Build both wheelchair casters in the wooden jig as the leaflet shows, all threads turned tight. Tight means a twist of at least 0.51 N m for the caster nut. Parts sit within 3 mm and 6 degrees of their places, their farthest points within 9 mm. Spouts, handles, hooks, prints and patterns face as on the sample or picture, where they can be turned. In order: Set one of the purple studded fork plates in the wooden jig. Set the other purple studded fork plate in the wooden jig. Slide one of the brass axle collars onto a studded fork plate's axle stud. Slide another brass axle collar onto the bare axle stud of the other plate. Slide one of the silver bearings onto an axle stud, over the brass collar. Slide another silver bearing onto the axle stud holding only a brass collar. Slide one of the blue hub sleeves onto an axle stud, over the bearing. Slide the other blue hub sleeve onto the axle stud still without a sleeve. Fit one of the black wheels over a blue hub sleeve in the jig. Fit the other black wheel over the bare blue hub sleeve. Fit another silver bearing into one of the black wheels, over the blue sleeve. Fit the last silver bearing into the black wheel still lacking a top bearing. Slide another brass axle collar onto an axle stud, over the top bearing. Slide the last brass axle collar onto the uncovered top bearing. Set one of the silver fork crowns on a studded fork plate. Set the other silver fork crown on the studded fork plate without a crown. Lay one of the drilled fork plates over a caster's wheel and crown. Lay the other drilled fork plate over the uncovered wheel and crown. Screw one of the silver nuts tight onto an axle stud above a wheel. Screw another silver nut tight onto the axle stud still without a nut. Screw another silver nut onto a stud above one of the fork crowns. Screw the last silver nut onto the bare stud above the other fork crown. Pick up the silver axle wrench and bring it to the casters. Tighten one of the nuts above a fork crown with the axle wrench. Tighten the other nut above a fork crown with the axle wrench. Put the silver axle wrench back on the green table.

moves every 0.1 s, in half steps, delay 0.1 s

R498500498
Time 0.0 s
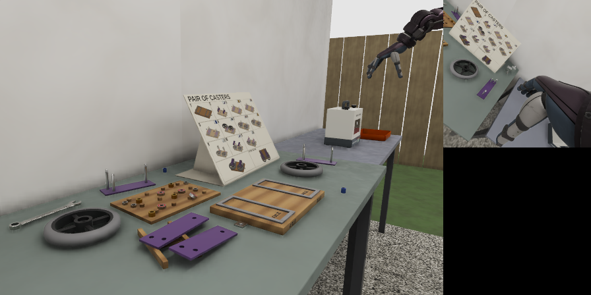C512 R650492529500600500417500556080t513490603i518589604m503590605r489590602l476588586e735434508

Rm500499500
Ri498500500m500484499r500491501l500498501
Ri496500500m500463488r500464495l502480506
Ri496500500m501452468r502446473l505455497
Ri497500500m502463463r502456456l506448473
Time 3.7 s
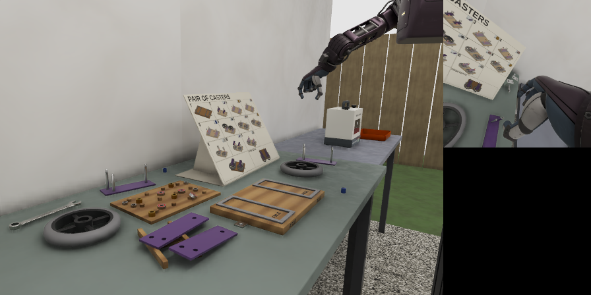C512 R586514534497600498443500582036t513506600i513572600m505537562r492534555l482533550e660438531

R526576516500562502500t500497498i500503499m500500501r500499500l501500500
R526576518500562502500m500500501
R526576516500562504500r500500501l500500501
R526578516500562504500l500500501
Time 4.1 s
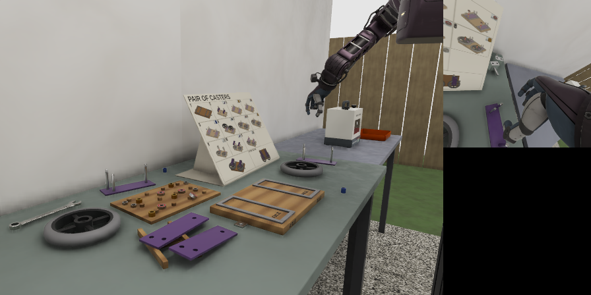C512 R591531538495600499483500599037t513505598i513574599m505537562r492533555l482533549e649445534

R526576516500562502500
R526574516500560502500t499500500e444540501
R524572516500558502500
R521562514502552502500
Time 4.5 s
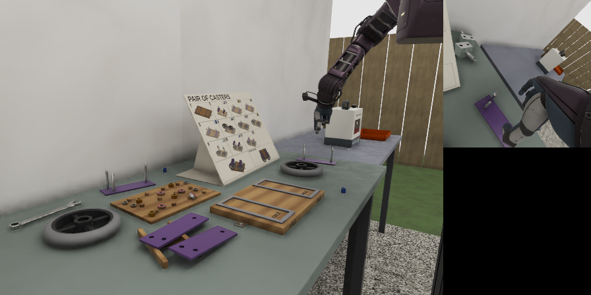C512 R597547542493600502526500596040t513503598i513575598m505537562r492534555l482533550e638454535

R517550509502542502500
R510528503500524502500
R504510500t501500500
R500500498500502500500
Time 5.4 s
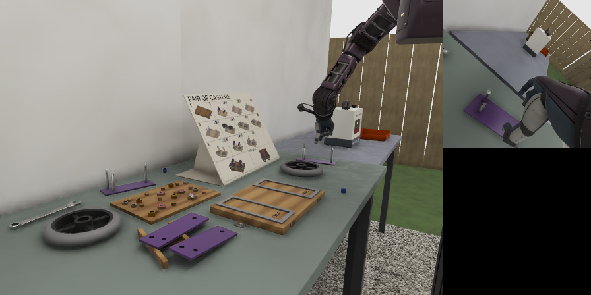C512 R600556544492600504550500587040t513503598i513575598m505537562r492534555l482533550e631460534

R492524499
R494532499
R496538498
R498542500
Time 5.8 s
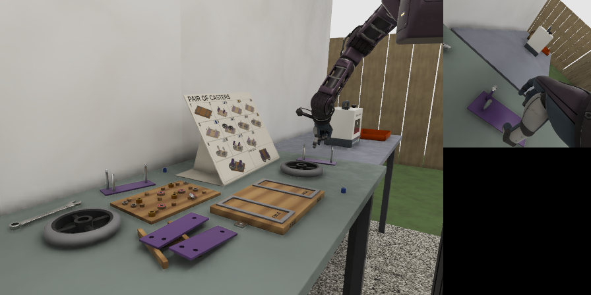C512 R598561544492600504550500587040t513503598i513575598m505537562r492534555l482533550e628464533

R500544500
R500542498
R500538496
R500532498
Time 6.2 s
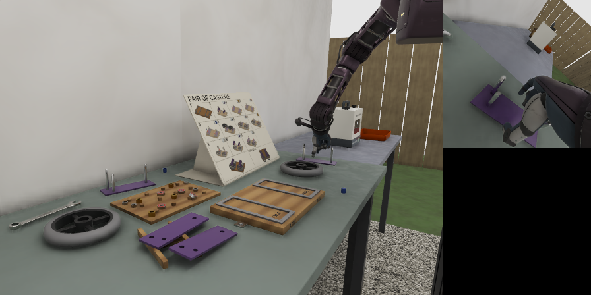C512 R598570544492600504550500587040t513503598i513575598m505537562r492534555l482533550e624470530

R500524500
R500516498
R500508498
R500508498
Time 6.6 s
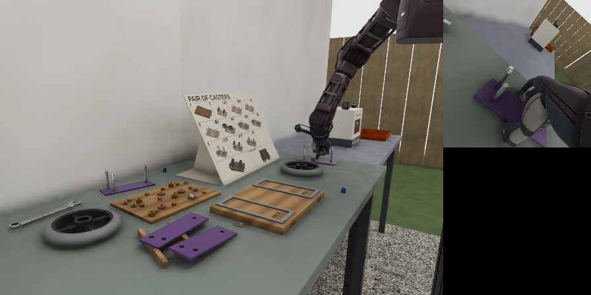C512 R598575544492600504550500587040t513503597i513575598m505537562r492534555l482533550e622474528

hold
Rt499499501
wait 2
R500508498t500505494i500495494
R500510498502498498500
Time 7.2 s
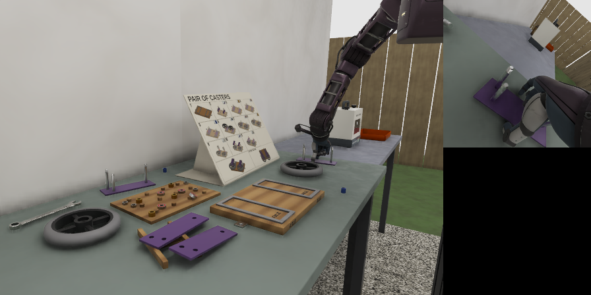C512 R598575544492600504550501587040t513503597i513575598m505537562r492534555l482533550e622474528

R500512500i500495494
Rt499505498i500496498
Rt500504499i501495499
R502502500t500501500i501495500
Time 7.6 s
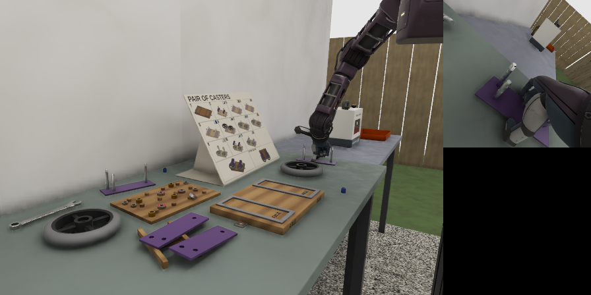C512 R598577544492600504549500587031t513509591i513569592m505537562r492534555l482533550e621475528

R502502500t500502500i500498499
Rt500504500i500496499m500500498r500500498l500500499
Rm500500497l500500498
Rr500500497
Rm500500497l501500498
Rr500500498l501500498
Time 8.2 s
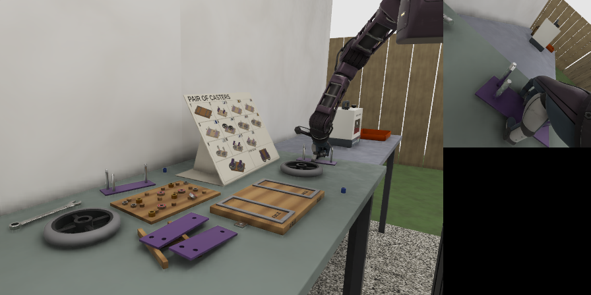C512 R598577544492600504549500587030t513510591i513568591m505537559r492534553l482533548e621475528

Rm500500498r500501498
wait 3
Rm500500499r500500499l500501499
R500500498
R500498498
hold
R500496498
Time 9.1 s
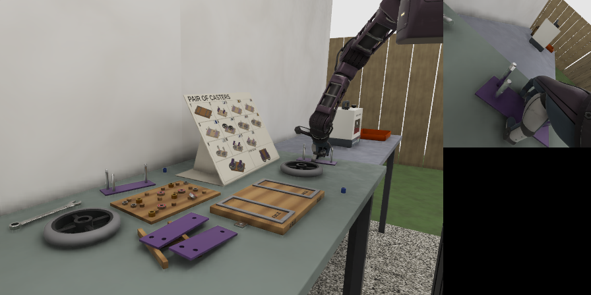C512 R598577544493600504549500587029t513510591i513568591m505537556r492535550l482534546e621475528

Rt500506499i501494500
R500494498
R500490498
R500486500i501493498
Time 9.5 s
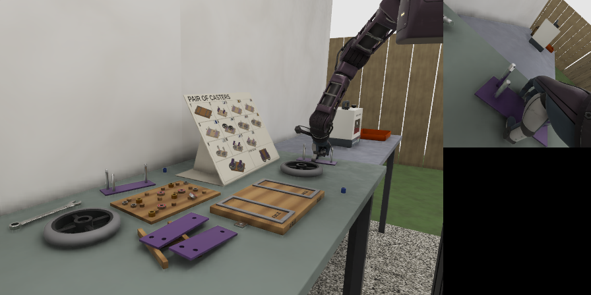C512 R598576544493600504549500587029t513511591i513567592m505537556r492535550l482534546e621474528

R500478500t500507498i501492497m500501499r500501499l500500499
R502470500500502500500t500507498i500494498m500501498r500501498
R508454503500504500500t500506499i500495499l500501498
R513444507500506500500t500500501i500497502m500499507r500498506l500499505
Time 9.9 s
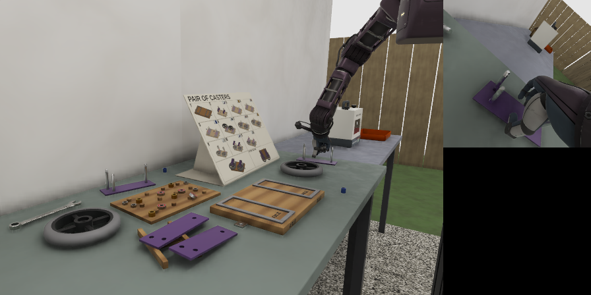C512 R598571544493600504550500587017t513518589i514559589m505538555r492535549l482534545e623471530

R510462505t501500501i500497502r500498507
R504486500t501501501i500497502
Rt501504500i501496500
Rt501504500i501495500
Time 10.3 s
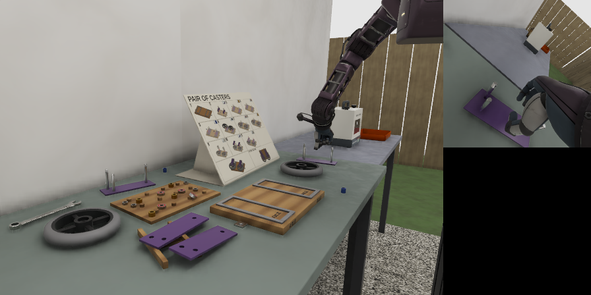C512 R600564545493600505552500586013t514520590i514555592m505536562r492533555l482533550e627466532

Rt500504500i500495500
Rt500504500i500495500
Ri500495500
Rt500503500i501495500
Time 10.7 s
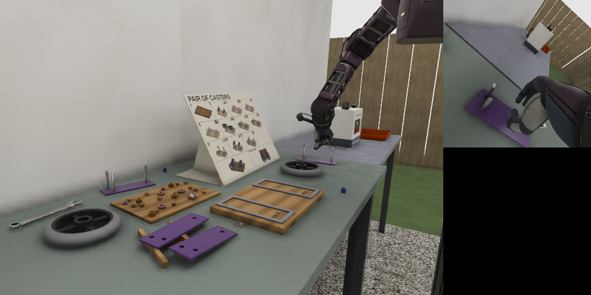C512 R600565545493600505552500586005t514525591i515549592m505536562r492533556l482533550e627466532

R500498498t500503500i501495500
Rt500503500i501495500
Rt500504500
Rt500502500i499500500
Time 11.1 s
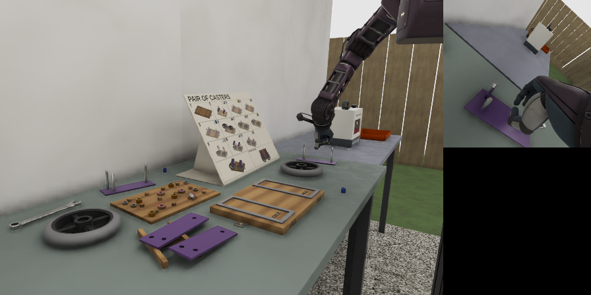C512 R600564545493600505552500586000t515528591i516544592m505536562r492533556l482533550e627466532

R500500498t499489500i498518500
Rt498478503i496527503
R498504498t498476507i497529506
R498506498500498500500t499483506
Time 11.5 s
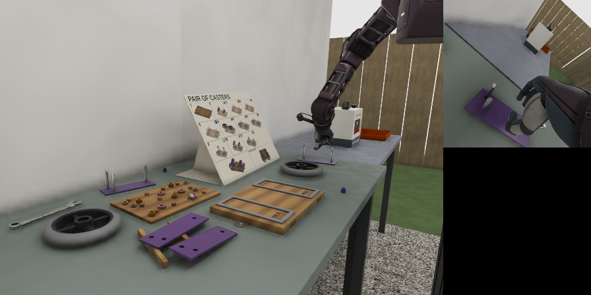C512 R600565545493600505552500586027t513512594i513567595m505536562r492533556l482533550e627466532

R498506496
R498506496500498500500
R496508496500498500500
R496508496500498500500
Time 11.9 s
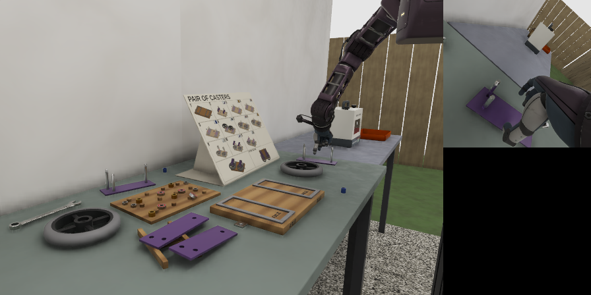C512 R600566545493600504551500586040t513503598i512575598m505536562r492533556l482533550e627467532

R498506496500498500500
R498506498500498500500
R498506498500498498500
R498506496500498498500
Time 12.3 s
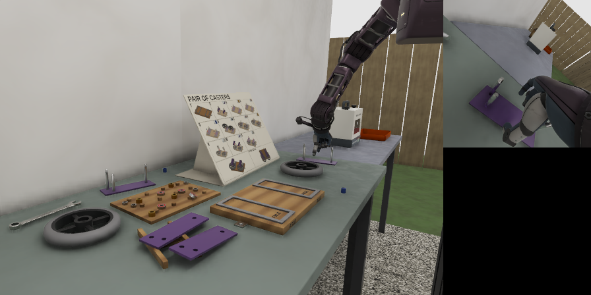C512 R599568545493600504549500587040t513503598i512575598m505536562r492533556l482533550e626468531

R498504496500498500500
hold
hold
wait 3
R500498496
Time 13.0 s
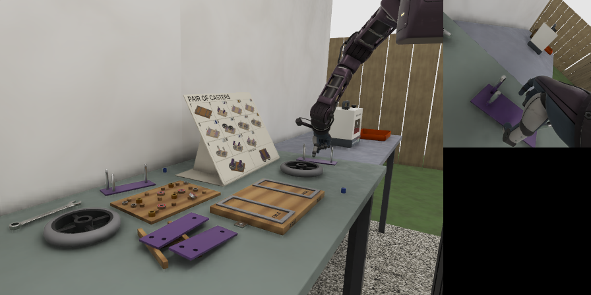C512 R599569545493600504548500588040t513503598i512575598m505536562r492533556l482533550e625469531

hold
R500498498
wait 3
R500504498
R500508498
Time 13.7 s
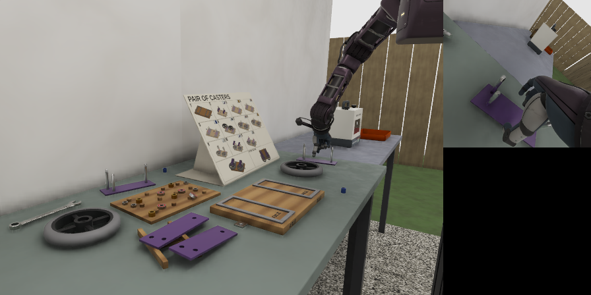C512 R599569545493600504548500588040t513503598i512575598m505536562r492533556l482533550e625469531

R500516498500502500500
R498522498
R498526496500502500500
R500522496
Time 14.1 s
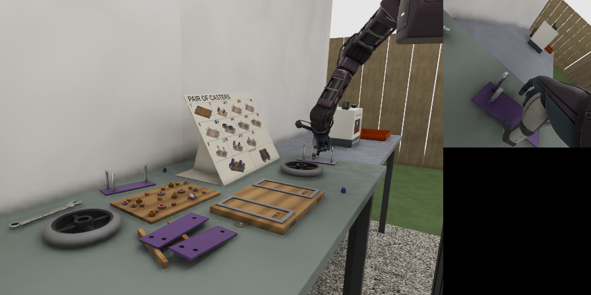C512 R599572544493600504549500587040t513503598i512575598m505536562r492533556l482533550e624471530

R500516498
R500510500
hold
hold
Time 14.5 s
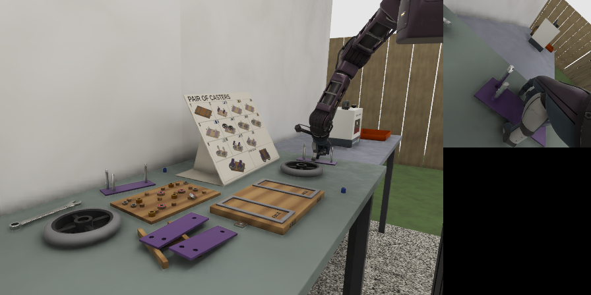C512 R598575544493600504550500587040t512503597i512575598m505536562r492533556l482533550e622474528

hold
R500510500t500505494i500495494
R500512500
R500512500t500505495i500495495
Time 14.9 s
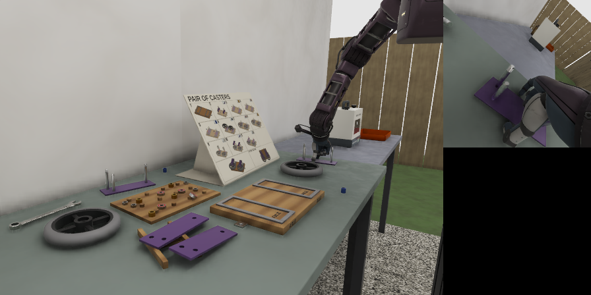C512 R598576544492600503550501587036t513505595i512572595m505536562r492533556l482533550e622474528

R500508498t500505498i500496498
Ri501495499
Rt500501500i500498500
Rt499502501i500498500
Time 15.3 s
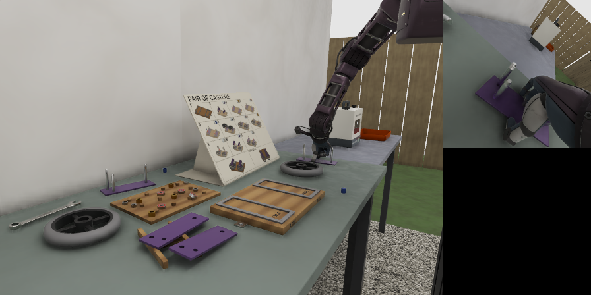C512 R598577544493600504550501587030t513510591i513569592m505536562r492533556l482533550e622475528

Rt500504500i501496499m500500498r500500498l500500498
Rm500500497
Rt500505499r500500497l501500498
Ri500496499m500500497l501500498
hold
Rm500500498r500501498
hold
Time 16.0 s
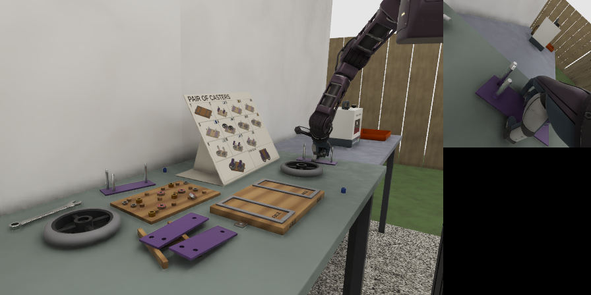C512 R598577544493600504550500587029t513511591i513569591m505537558r492534552l482533547e622475528

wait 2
Rt499502500m500500499l500501499
hold
R500500500
R502498498
R502498498
R500496498
R500496498t500504499i501494500r500501499
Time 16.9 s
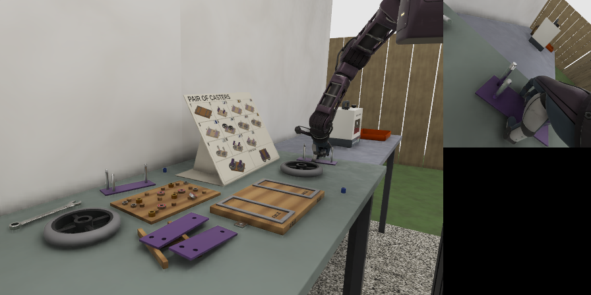C512 R599577544493600504550500587029t513511591i513568591m505536556r492534551l482534546e622475528

R500494498
R500490498t500505499i501493499
R500484498t500506499m500501499r499500499l500500499
R500478498t500507498i501492498m500501498r499500498
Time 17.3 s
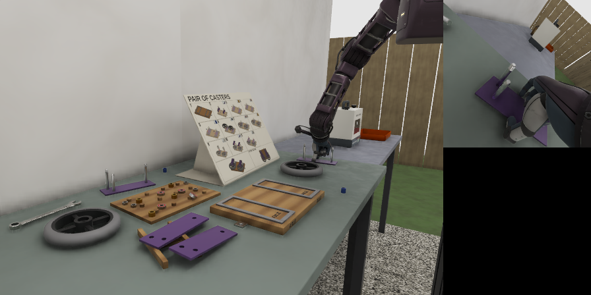C512 R599576544493600504550500587028t513511591i513568592m505536556r492535550l482534546e622474528

R500478498t501507499i501494499l500501498
R498482498m500500498r500501498
Rt500499501i500497502m500499508r500499507l500499506
Rt500501501i500497502m500499508
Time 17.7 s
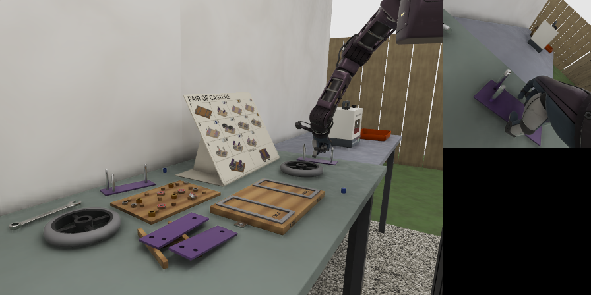C512 R598572544493600504550500587015t514520590i515559590m505537554r491535548l482535544e624471530

Rt500501501i500497502
Rt501504500i501495500
Rt501504500i501495500
Rt501504500i501495500
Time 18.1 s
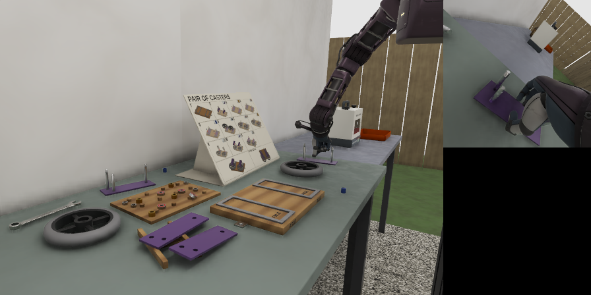C512 R598571544493600504550500587011t514522591i515554592m505536562r491534555l482533550e624471530

Rt500503500i500495500
Rt500503500i500495500
Rt500503500i500495500
Rt500503500i501495500
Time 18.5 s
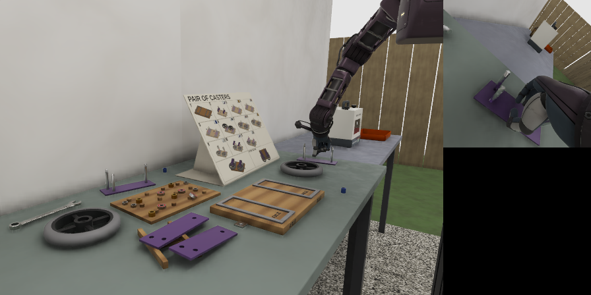C512 R598571544493600504550500587004t514525591i515549592m505536562r491534556l482533550e624471530

Rt500503500i501495500
Rt500504499
R500496498t499494500i498512500
R500490498t499483500i497525499
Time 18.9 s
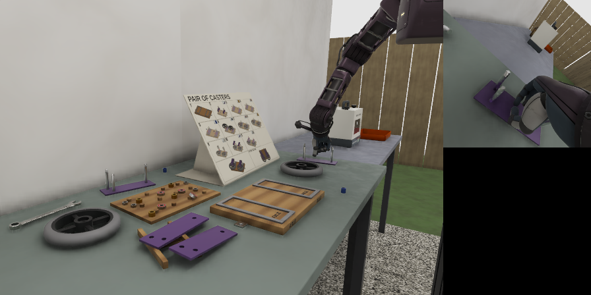C512 R598571544493600504550500587000t515529591i516543592m505536562r491534556l482533550e624471530

R500480498t498476507i496531506
R500466498t499481507
R498456498t499488505i499511505
R500448498
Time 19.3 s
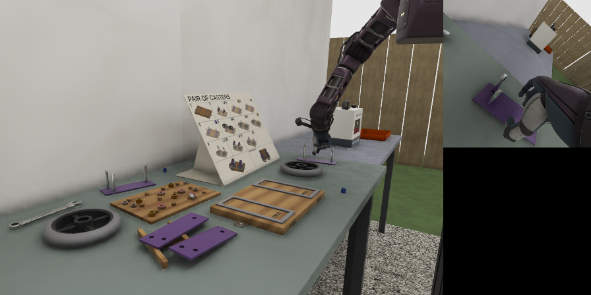C512 R599568544493600504550500587033t513508596i512573597m505536562r491534556l482533550e626468531

R500446498
R500452498
R500464498
R500482500
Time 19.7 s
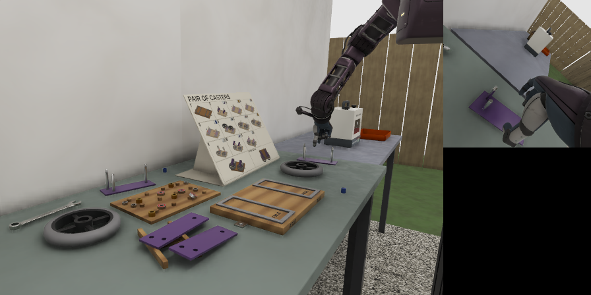C512 R598557544493600504550500587040t513503598i512576599m505536562r491534556l482533550e630462534

hold
R498498498
hold
hold
R500500498 B498503493
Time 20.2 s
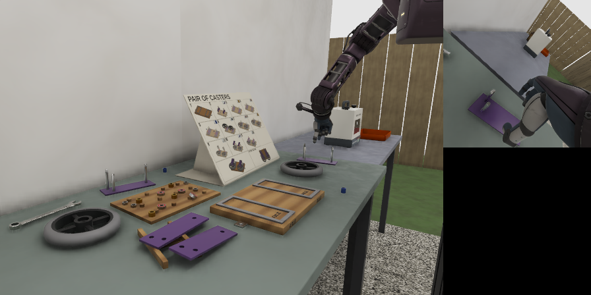C512 R598555544493600504550500587040t513503597i512576599m505536562r491534556l482533550e631460534

B495508478
B491515461
B488520447
B487523441
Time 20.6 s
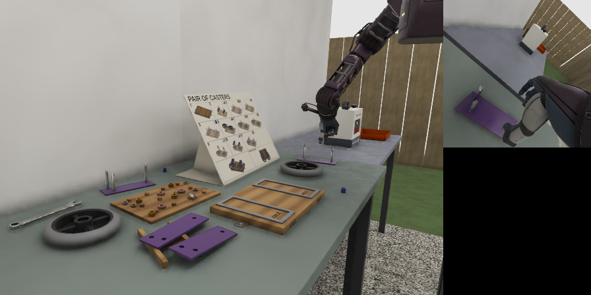C512 R607555543493600504555500584040t513503597i512576599m505536562r491534556l482533550e639461530

B487522444
B489518453
B493512468
B497505486
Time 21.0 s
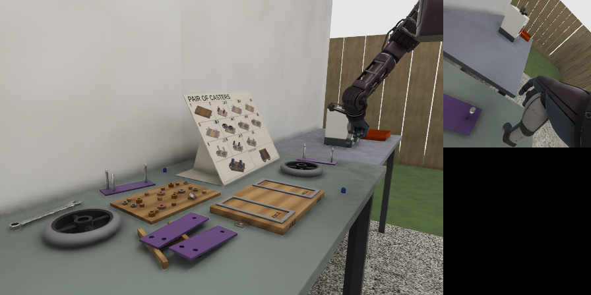C512 R630554533494600506568500573040t513503597i512576599m505536562r491534556l482533550e660461516

hold
hold
hold
hold
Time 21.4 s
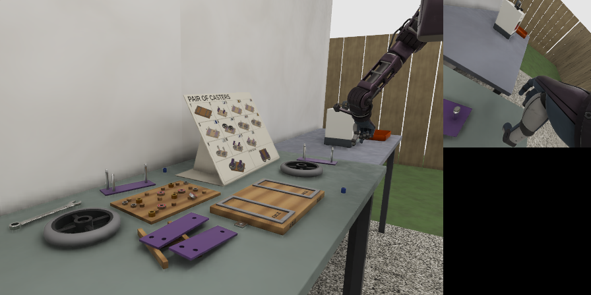C512 R633555533494600505570500572040t513503597i512576599m505536562r491534556l482533550e663461514

hold
hold
hold
hold
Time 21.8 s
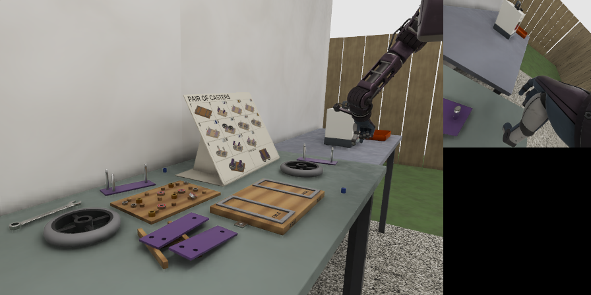C512 R633555532494600506570500572040t513503597i512576599m505536562r491534556l482533550e662461514

hold
R499502494498504502500
R499506486494510505500
R498510478489518509500
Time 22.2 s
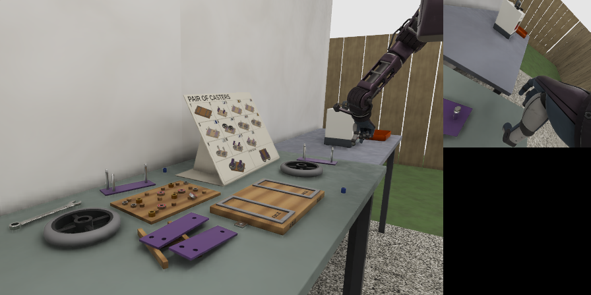C512 R633555532494600505570501571040t513503597i512576599m505536562r491534556l482533550e663461514

R497514470485528513500
R497518464481536516500
R492518457478546518500
R483518449474554522500e496496502
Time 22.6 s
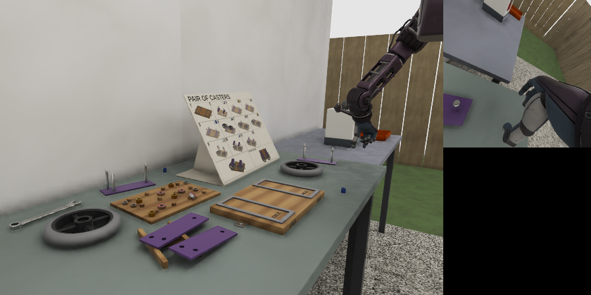C512 R633558526485599497582514556040t513503597i512576599m505536562r491534556l482533550e663461514

R475516444470564525500
R467510443470572525500
R457506444468580525500
R445500449468590527500e500500500
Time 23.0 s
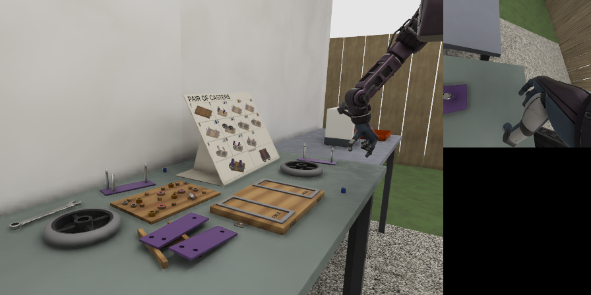C512 R627561515466593489593536511040t513503597i512576599m505536562r491534556l482533550e663461514

R436492460466598527500e502498500
R427486470466604525500e502498500
R422480485466610521500e500500500
R418476503464616519500e500502500
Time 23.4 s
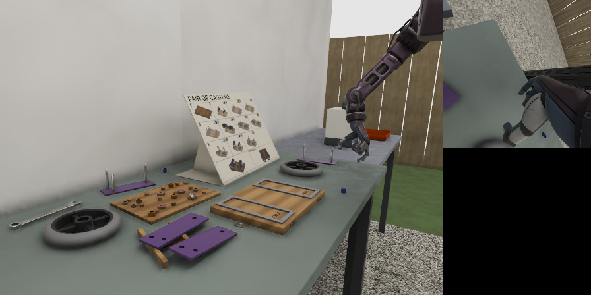C512 R614560507444583501568546443040t513503597i512576599m505536562r491534556l482533550e663461514

R420472521461620518500e504504498
R427472537461622514500e504502498
R438474552461620512500e504502498
R449476563461620510500e504504498
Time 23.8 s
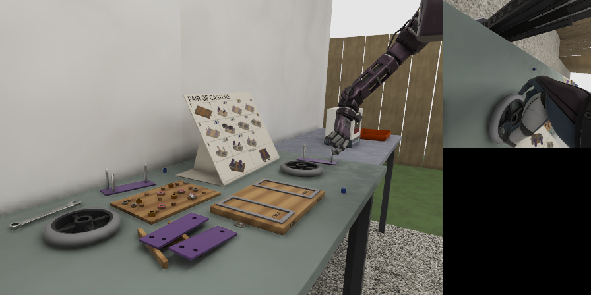C512 R598555512447580527494528404040t513503597i512576599m505536562r491534556l482533550e663462514

R464482569461618508500e504502498
R479484574458616506500e502502500
R491490573460610504500e500502500
R502494568462604503500
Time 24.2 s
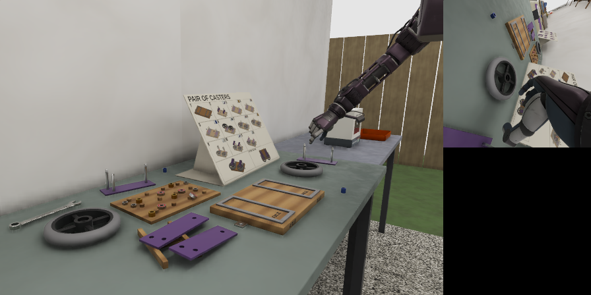C512 R591552526472588538422502438040t513503597i512576599m505536562r491534556l482533550e662462513

R511498559464596503500
R519502551464588503500
R522504542468578501500e502504498
R523506532472570501500
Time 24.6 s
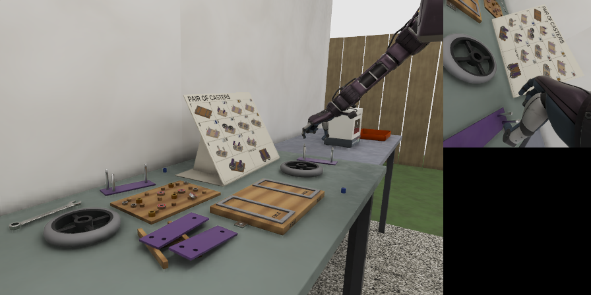C512 R594552539493597524400492504040t513503597i512576599m505536562r491534556l482533550e663462513

R522506522474560500500
R520506516478548500500
R515504513484538499500
R511502507490526499500
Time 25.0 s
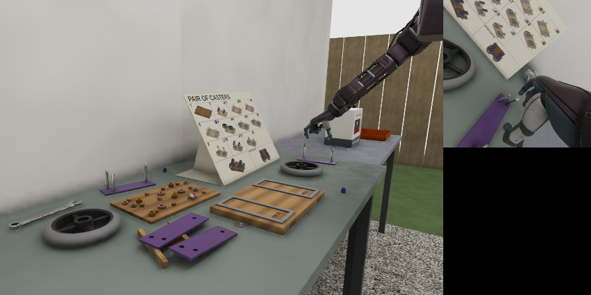C512 R599553544500600506412497547040t513503597i512576599m505536562r491534556l482533550e663463513

R506502501494516499500
R502500500
hold
hold
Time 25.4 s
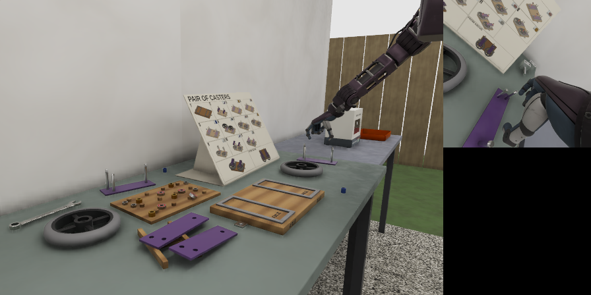C512 R600554545501600500419500559040t513503597i512576599m505536562r491534556l482533550e663463513

hold
Rt500497502i500504500m500501503
Rt500486503i502515499m499509518r500500510l501499503
Rt500474499i504524496m498536534r498518534l500504523
Rt500471491i505529492m498562528r497554540l496531537
Rt500479489i504520491m499562511r497572522l490564524
